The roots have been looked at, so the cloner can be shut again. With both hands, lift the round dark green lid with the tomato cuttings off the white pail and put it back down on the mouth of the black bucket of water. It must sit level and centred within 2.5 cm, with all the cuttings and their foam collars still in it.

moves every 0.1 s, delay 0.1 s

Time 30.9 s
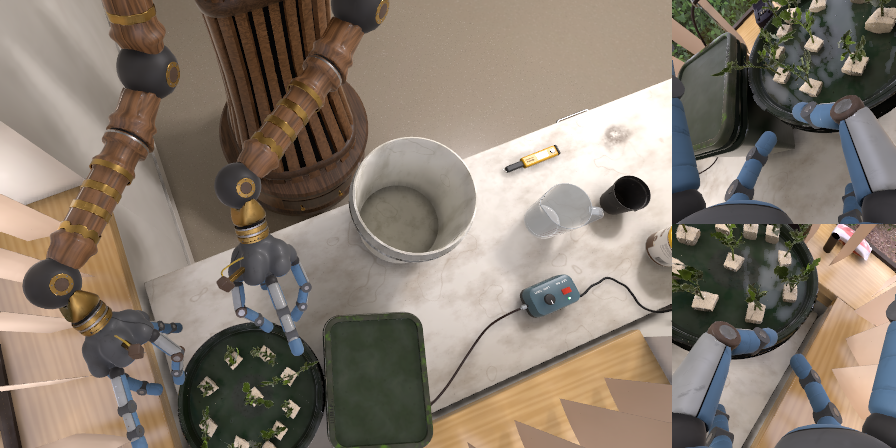C575 R421730234547566441412529462030t500475679i644500659m500525679r360500663e416688376 L477729264524557421408486463036t500528679i644500659m499473679r355500658e516681408

R485457523r495500496 L494457522r499500499
R486460525i501500499r496500496 L492460526
R486468528 L491468529
R489478524 L492478525
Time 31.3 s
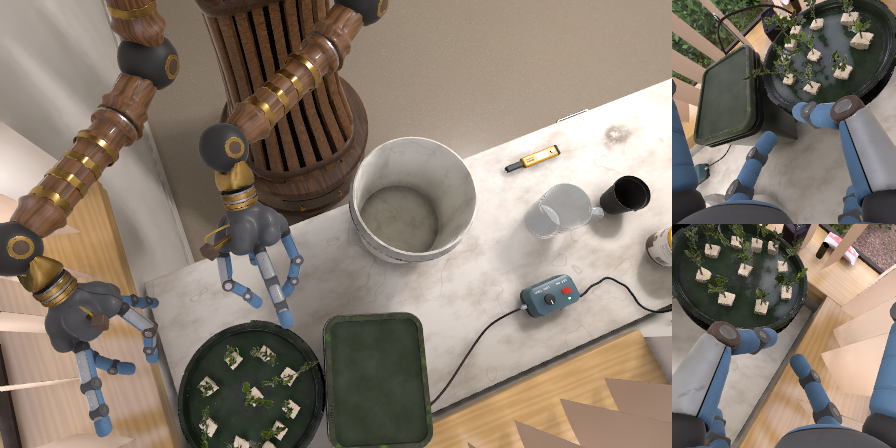C575 R414713244547566441412529462030t500475679i646500658m500525679r355500658e415691382 L473713275524557421408486463036t500528679i646500658m499473679r354500658e517685415

R493486518 L494486518
R497493509 L497494510
hold
hold
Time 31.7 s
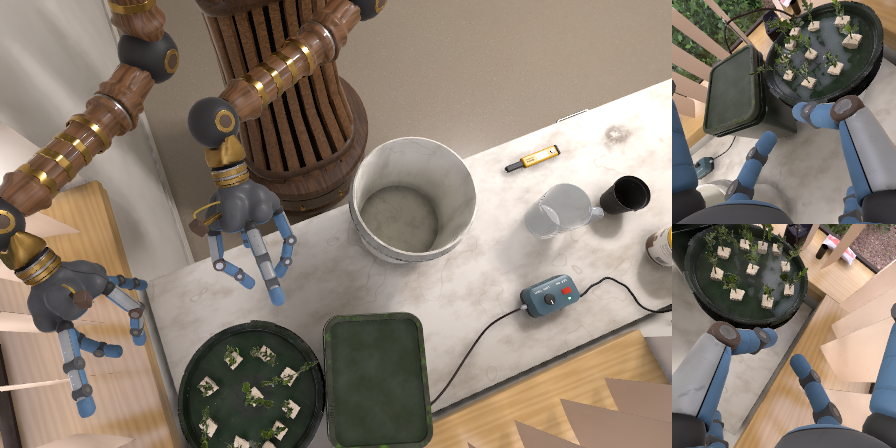C575 R412710249547566442412529462030t500475679i646500658m500525679r354500657e414691384 L471709280524556421408487462036t500528679i646500658m499473679r354500657e517686417

L500499501
hold
hold
R501498503 L501498503
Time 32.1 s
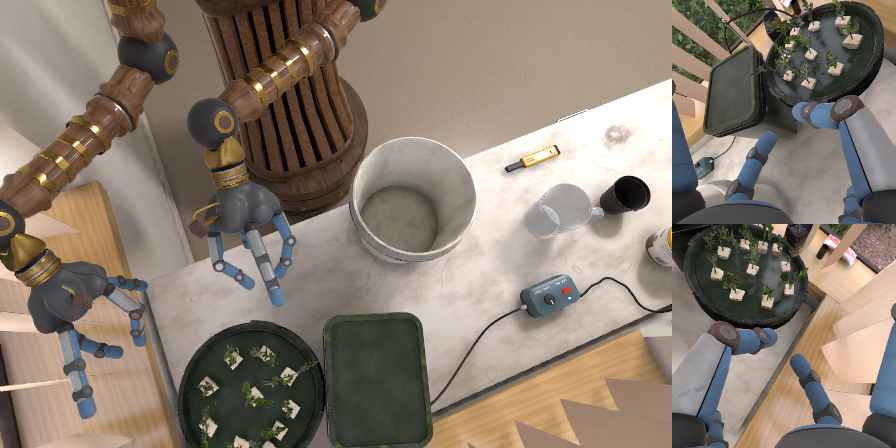C575 R412710249548566442412529462030t500475679i646500658m500525679r354500657e414691384 L471709279524556421408487462036t500528679i646500658m499473679r354500657e516686417

R501497503
hold
hold
hold
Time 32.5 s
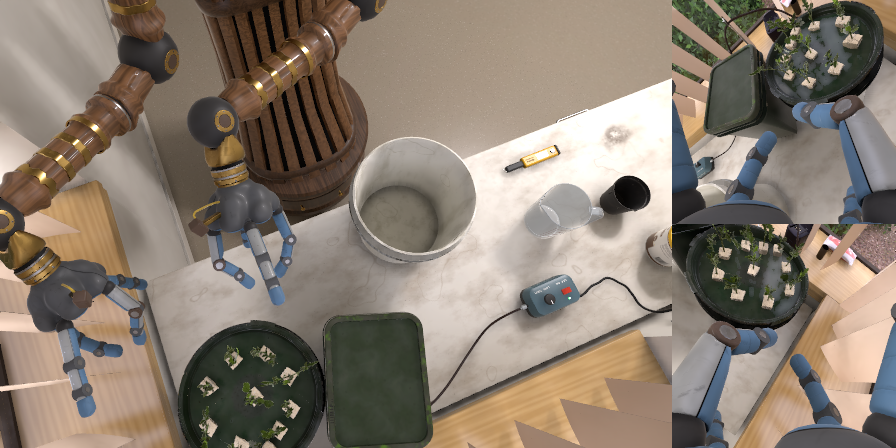C575 R412709249548566442412529461030t500475679i646500658m500525679r354500657e414692384 L471709280524556421408487462036t500528679i646500658m499473679r354500657e516686418

hold
hold
hold
hold
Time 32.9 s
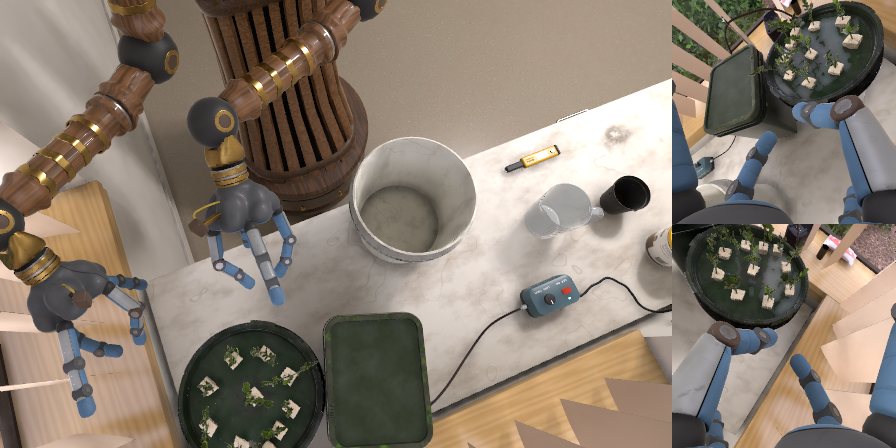C575 R412709249548566442412529461030t500475679i646500658m500525679r354500657e414692384 L471709280524556421408487462036t500528679i646500658m499473679r354500657e516686418

L501499502
hold
hold
hold
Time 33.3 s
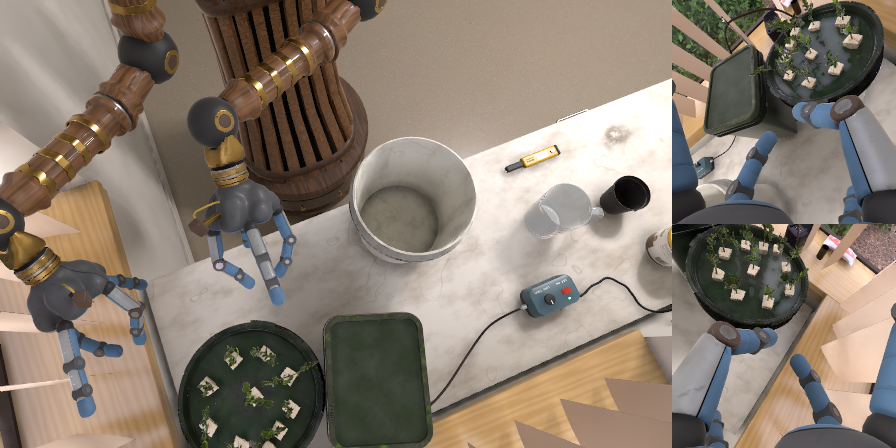C575 R412709249548566442412529461030t500475679i646500658m500525679r354500657e414692384 L471709280524556421408487462036t500528679i646500658m499473679r354500657e517686418

done
